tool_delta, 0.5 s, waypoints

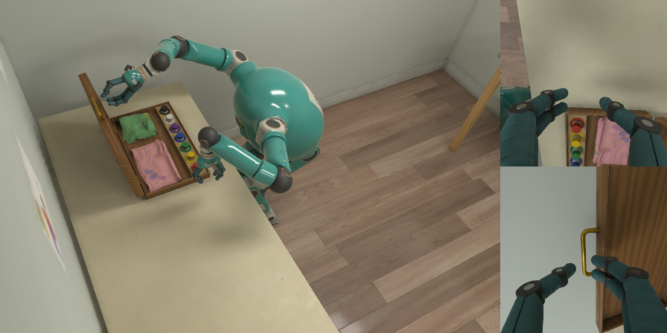R -433 1184 1242, -80 43 -42, 38 90 21, 22, tips 0 -20 145, 12 19 146, -12 19 147. L -53 1397 1055, 1 100 1, -89 1 -45, 46, tips 0 32 145, 12 -31 147, -12 -31 146. Base. Camera 1554, 6 78 62, 100 -8 0

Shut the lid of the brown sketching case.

R501500509500500500495t500503499i500498500m500497499 L499501500500501500501t500500500i500499499m500500500 B500500500
